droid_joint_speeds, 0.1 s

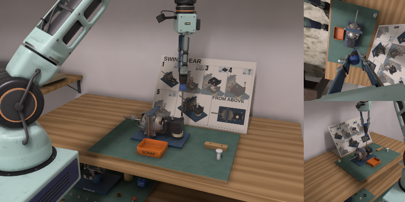R joints 38 39 25 61 -16 84 -130, 565 -255 291, -2 0 -100, 92 40 -2, 31. Torso joints 398. Base. Camera -453 -464 533, 90 29 -34, 30 -95 0

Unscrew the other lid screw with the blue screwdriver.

[-0.24, 0.00, -0.44, -0.15, 0.30, 0.09, 2.01, 0.99, 0.001, 0.000, 0.000, 0.00]
